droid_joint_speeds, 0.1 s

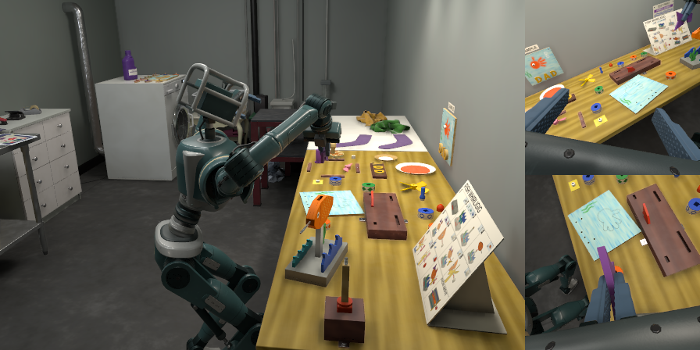R joints 5 115 29 105 -37 82 -27, 365 -292 298, 30 49 -82, 85 -53 -1, 7. L joints -19 70 91 126 -47 83 -28, 253 326 341, 69 -67 -28, -71 -55 -44, 110. Torso joints 246. Base. Camera -157 -1649 709, 21 92 -32, 97 -23 -3

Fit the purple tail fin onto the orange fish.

[-0.02, 0.01, 0.00, -0.01, 0.00, -0.01, -0.01, 1.00, 0.00, 0.00, -0.01, 0.00, 0.00, 0.00, -0.01, 0.00, 0.000, -0.063, -0.106, -0.25]
